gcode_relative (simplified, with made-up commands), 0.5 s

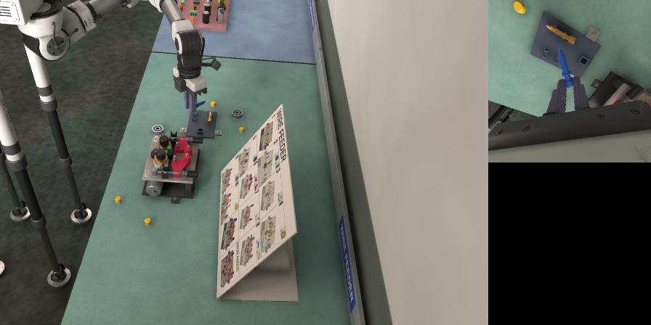R 677 -70 93, 1 0 -100, 66 -75 1, 14. Base. Camera 832 -1269 1016, 2 72 -69, 100 4 7

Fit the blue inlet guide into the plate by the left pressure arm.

G91 G1 X-9.3 Y-24.2 Z25.7 A0.2 B0.0 C-37.1 S8.7
